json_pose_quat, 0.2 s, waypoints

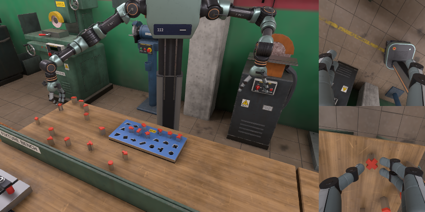R 322 -715 65, 0 0 -100, -97 24 0, 28, tips 0 -23 145, 12 22 147, -12 22 147. L 368 465 191, 0 0 -100, 0 -100 0, 126, tips 0 75 145, 12 -74 147, -12 -74 147. Base. Camera 1420 -60 730, -85 -1 -53, -2 100 0
{"right": {"position": [0.322, -0.715, 0.065], "rotation": [0.001, 0.615, -0.789, -0.001], "gripper": 0.028, "thumb": [0.000, -0.023, 0.145], "index": [0.012, 0.022, 0.147], "middle": [-0.012, 0.022, 0.147]}, "left": {"position": [0.368, 0.465, 0.191], "rotation": [0.000, 1.000, 0.000, -0.001], "gripper": 0.126, "thumb": [0.000, 0.075, 0.145], "index": [0.012, -0.074, 0.147], "middle": [-0.012, -0.074, 0.147]}, "base": [0.000, 0.000, 0.000]}

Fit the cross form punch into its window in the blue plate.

{"right": {"position": [0.323, -0.715, 0.044], "gripper": 0.019, "thumb": [0.000, -0.019, 0.145], "index": [0.012, 0.016, 0.146], "middle": [-0.012, 0.017, 0.147]}, "left": {"rotation": [0.000, 1.000, 0.000, -0.002]}}
